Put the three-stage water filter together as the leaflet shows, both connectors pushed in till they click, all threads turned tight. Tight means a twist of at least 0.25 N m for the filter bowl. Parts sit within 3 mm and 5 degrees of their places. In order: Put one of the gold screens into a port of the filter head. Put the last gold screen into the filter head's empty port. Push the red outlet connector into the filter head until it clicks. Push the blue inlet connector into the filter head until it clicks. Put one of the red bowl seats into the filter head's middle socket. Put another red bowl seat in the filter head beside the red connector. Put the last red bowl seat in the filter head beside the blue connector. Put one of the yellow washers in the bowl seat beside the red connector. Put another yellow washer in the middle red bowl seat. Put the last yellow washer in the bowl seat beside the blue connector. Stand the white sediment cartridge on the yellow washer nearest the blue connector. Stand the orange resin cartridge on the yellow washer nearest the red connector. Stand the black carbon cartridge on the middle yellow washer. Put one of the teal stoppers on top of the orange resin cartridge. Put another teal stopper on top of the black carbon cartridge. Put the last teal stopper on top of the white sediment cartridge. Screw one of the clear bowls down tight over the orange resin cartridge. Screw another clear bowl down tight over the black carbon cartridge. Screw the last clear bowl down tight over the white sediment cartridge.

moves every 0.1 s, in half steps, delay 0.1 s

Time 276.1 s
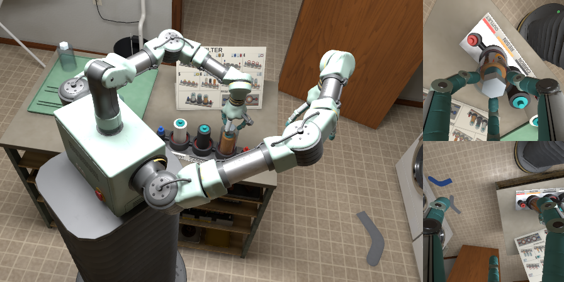C551 R606721456500600500433500574142t500418647i571541647m429541647e573675394 L548782498500600500477500403049t500533646i528483646m472484647e483705519

L497498500500356500500
L496498498500356500500
L494498500500356500500
L497498500502356499500
L497496500502356499500
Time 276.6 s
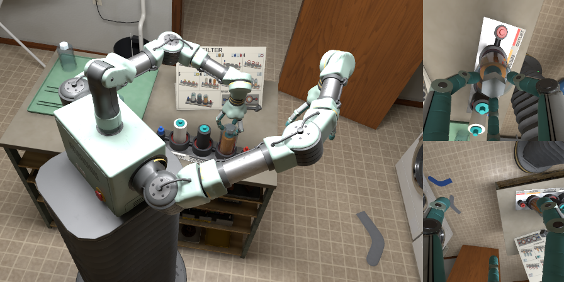C551 R606721456500600500433500574142t500418647i571541647m429541647e573675394 L548782498500600500561500420049t500533646i528483646m472484647e483707520

Re498502513 L496498498500356500500e500530500
L496498498500356500500
L494498500500356500500
L496498501500356500500
L496498501500356500500
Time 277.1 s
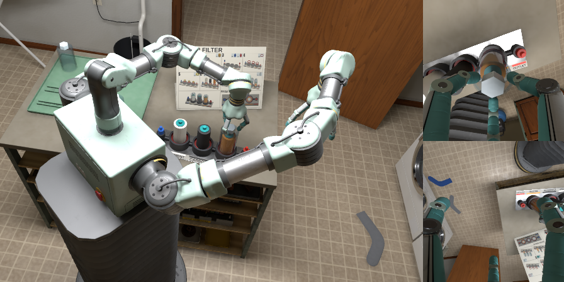C551 R606721456500600500433500574142t500418647i571541647m429541647e573675394 L548782498500600500599500516049t500533646i528483646m472484647e482713521

L497496500500356500500
L497498500501356502500
L497496500500356500500
L496498498500356500500
L494498500500356500500e499538496
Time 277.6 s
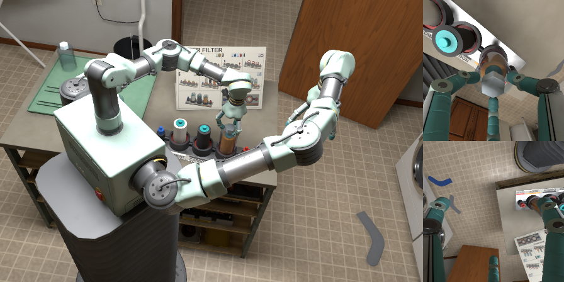C551 R606721456500600500433500574142t500418647i571541647m429541647e573675394 L549782498500600500551500586049t500533646i528483646m472484647e481716520

L496498501500356500500
L496498501500356500500
L497498500500356500500
L497498500500362500500
L497498500500398500500
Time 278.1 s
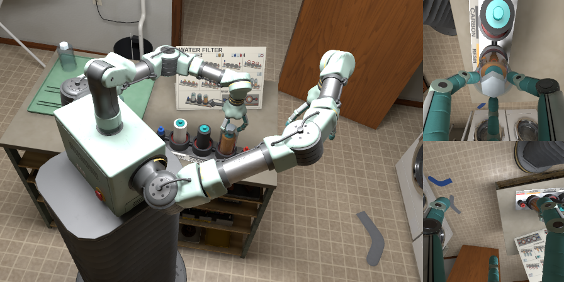C551 R606721456500600500433500574142t500418647i571541647m429541647e573675394 L548782498500600500448500586049t500533646i528483646m472484647e481724520

hold
hold
L496496498
L496496498500498500500
hold
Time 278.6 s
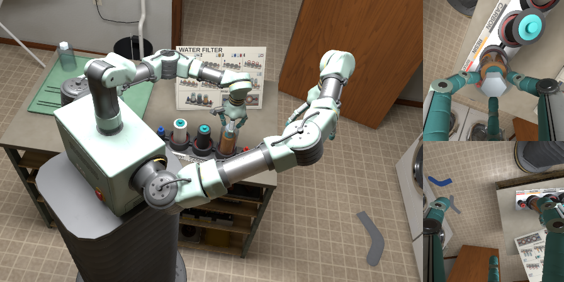C551 R606721456500600500433500574142t500418647i571541647m429541647e573675394 L548782498500600500422500563049t500533646i528483646m472484647e481725520

hold
Lt500496500i497502500m504503499
Lt500495500m505503499
Lt500495500i497502501m505503500
Lt500495500i497502500m504502500
Lt500495500i496502500m504502500
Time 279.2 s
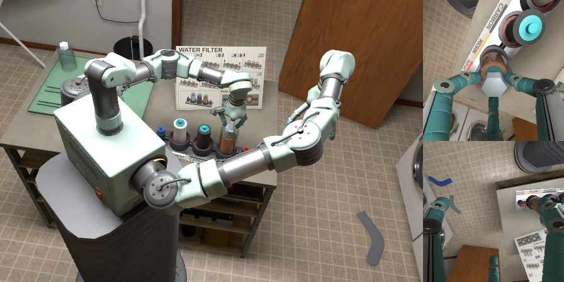C551 R606721456500600500433500574142t500418647i571541647m429541647e573675394 L548782498500600500422500562040t500527646i525485647m476486647e481725520

Lt500495500i496503500m504502500
Lt500501500i496503500m504502500
Lt500501500i496503500m499500500
Lt500496499i497502499m504503499
Lt500488496i489506494m512507494
Lt500485494i485509492m517510492
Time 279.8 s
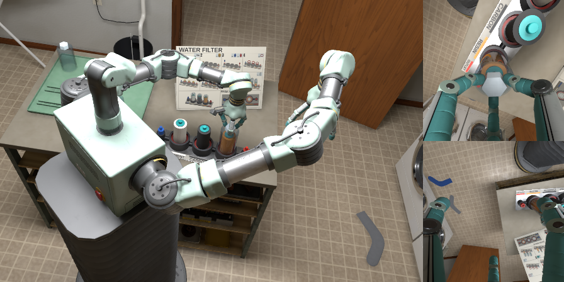C551 R606721456500600500433500574142t500418647i571541647m429541647e573675394 L548782498500600500422500562031t500524647i520489646m480488646e481725520

Lm516509492
L497498500500508500500
L497498500500544500500t500487495
L497498500500588500500
L497498500500622500500
L497498500500640500500
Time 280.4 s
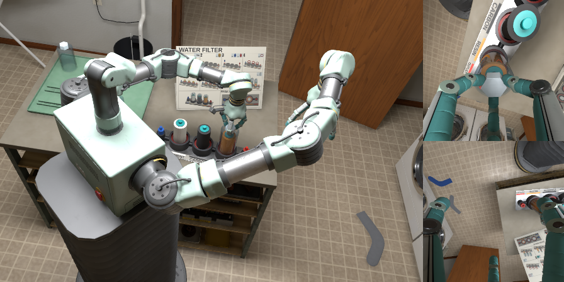C551 R606721456500600500433500574142t500418647i571541647m429541647e573675394 L548782498500600500435500576030t500524646i520489646m480489646e481724520

L497498500499646498500
L497498500499648498500
L497498500499648498500t500486494i484509492m517509492
L497498500500648500500
L497498500500648500500
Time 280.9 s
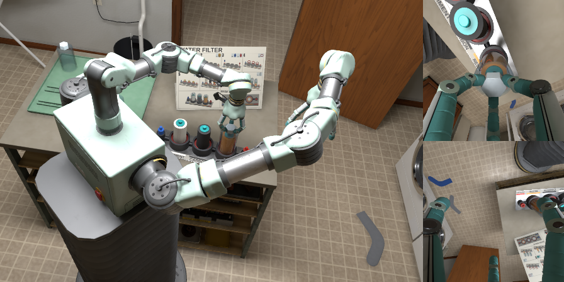C551 R606721456500600500433500574142t500418647i571541647m429541647e573675394 L548783498500600500526500597030t500524646i520489646m480488646e481718520

L497498500500648500500t500488495i486509493m515509493e505482496
L497498500499648498500
L497498500499648498500
L497498500500648500500t500487495i484509492m517510492
L497498500500648500500t500485494i482510491m519511490
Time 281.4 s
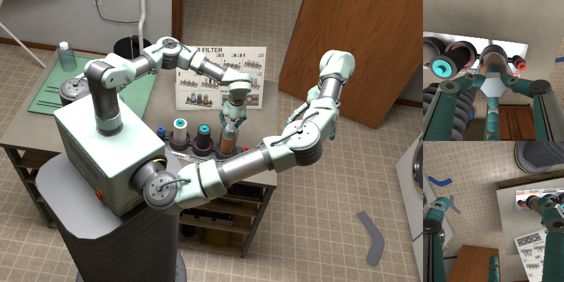C551 R606721456500600500433500574142t500418647i571541647m429541647e573675394 L548783498500600500598500521030t500523646i520488646m480488646e482712520

L497498500500648500500t500488495i486509493m516509492
L497498500499648498500
L497498500499650498500
L497498500499650498500t500487495i485510492m517510491
L497498500500650500500t500486494i483511491m520511490
